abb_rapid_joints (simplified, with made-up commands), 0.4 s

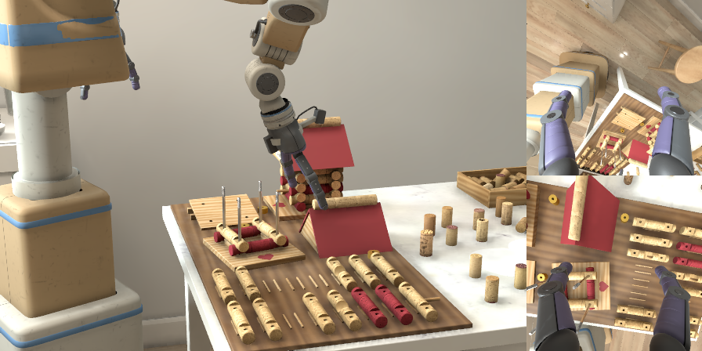R joints 78 41 -116 107 -55 -38 -103, 390 -302 154, 34 -9 -94, -27 -96 0, 126, tips 0 -72 146, 0 71 147. L joints 107 46 -123 128 -66 -3 -3, 299 301 270, 0 0 -100, 98 18 0, 126, tips 0 75 146, 0 -74 147. Torso joints 645. Base. Camera -611 -1517 658, 57 77 -29, 80 -60 -1
T_ROB_R: MoveAbsJ [77.9,40.5,-115.7,106.7,-54.7,-38.4,-103.2], v10, fine, tool0;
T_ROB_R: g_MoveTo 126.1;
T_ROB_R: Set_thumb [0.0,-72.1,146.4];
T_ROB_R: Set_index [0.0,70.8,146.5];
T_ROB_L: MoveAbsJ [107.3,46.2,-123.3,127.6,-66.3,-3.1,-2.6], v10, fine, tool0;
T_ROB_L: g_MoveTo 126.1;
T_ROB_L: Set_thumb [0.0,74.6,146.0];
T_ROB_L: Set_index [0.0,-74.0,146.6];
Set_torso [644.6];
Set_base [0.0,0.0,0.0];

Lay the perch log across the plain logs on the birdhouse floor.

T_ROB_R: MoveAbsJ [75.3,53.2,-118.8,96.4,-38.7,-29.1,-124.6], v300, fine, tool0;
T_ROB_R: g_MoveTo 125.7;
T_ROB_R: Set_thumb [0.0,-72.0,146.5];
T_ROB_R: Set_index [0.0,70.2,147.1];
T_ROB_L: MoveAbsJ [107.4,46.2,-123.3,127.6,-66.3,-3.0,-2.6], v10, fine, tool0;
